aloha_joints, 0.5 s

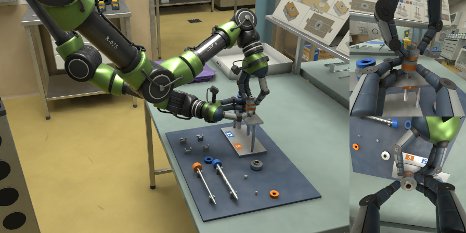R joints -4 31 82 -43 -108 -104, 644 -255 205, 1 0 -100, -4 100 0, 28, tips 0 -23 145, 12 22 147, -12 23 146. L joints -38 22 52 117 -32 -32, 637 -248 163, 89 -45 0, -45 -89 -1, 21, tips 0 24 145, 12 -19 146, -12 -9 146. Torso joints 739. Base. Camera -81 -1025 735, 43 75 -50, 86 -51 -2
[-0.668, 0.375, 0.915, 2.043, -0.565, -0.553, 0.17, 0.000, 0.024, 0.145, 0.012, -0.019, 0.146, -0.012, -0.009, 0.146, -0.067, 0.545, 1.433, -0.744, -1.890, -1.811, 0.22, 0.000, -0.023, 0.145, 0.012, 0.022, 0.147, -0.012, 0.023, 0.146, 0.739, 0.000, 0.000, 0.000]

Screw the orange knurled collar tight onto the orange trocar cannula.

[-0.667, 0.376, 0.914, 2.043, -0.565, -0.553, 0.05, 0.000, 0.009, 0.140, 0.012, -0.008, 0.142, -0.012, 0.005, 0.141, 0.005, 0.396, 1.673, -0.277, -1.427, -2.754, 0.24, 0.000, -0.024, 0.144, 0.012, 0.023, 0.146, -0.012, 0.023, 0.146, 0.739, 0.000, 0.000, 0.000]
